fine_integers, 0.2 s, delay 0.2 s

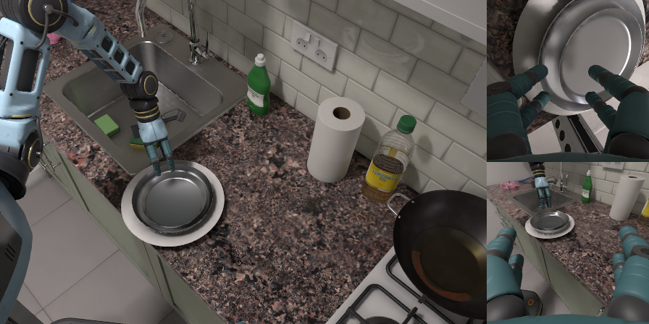R 488 -45 257, -14 96 -23, 99 15 1, 112, tips 19 -66 131, 19 66 131, -19 66 131, -19 -66 131. L 294 422 92, 19 -34 -92, 46 -80 39, 45, tips 19 31 131, 19 -30 131, -19 -30 131, -19 30 131. Camera 569 -248 1023, -5 60 -80, 99 11 1
48810,-4474,25724,-12513,-14637,-10020,11170,1859,-6584,13116,1857,6568,13122,-1857,6568,13122,-1857,-6568,13122,29446,42243,9220,26593,7080,1443,4451,1853,3056,13124,1857,-3015,13138,-1857,-3032,13107,-1857,3045,13144

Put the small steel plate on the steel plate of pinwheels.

48837,-4487,25712,-12506,-14640,-10032,11170,1859,-6583,13117,1857,6567,13123,-1857,6567,13123,-1857,-6567,13123,30177,43793,12856,25125,7825,2233,4508,1853,3016,13112,1857,-3008,13131,-1857,-3045,13170,-1857,3056,13137
